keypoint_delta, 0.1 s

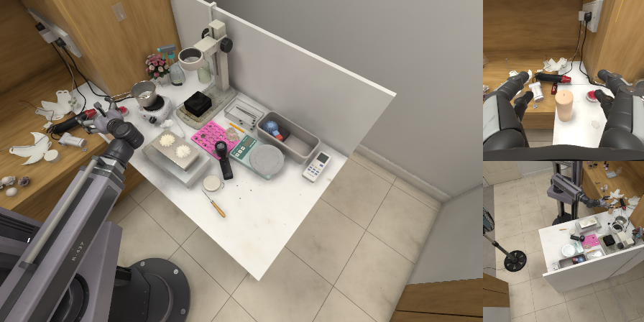R -550 695 610, -75 24 62, 64 0 77, 107, tips 18 -62 147, 18 61 147, -18 61 147, -18 -61 147. Camera 886, 0 87 50, 100 0 0

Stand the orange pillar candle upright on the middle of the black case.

R500502500496499496502499503t500500500i500500500m500500500r500500500
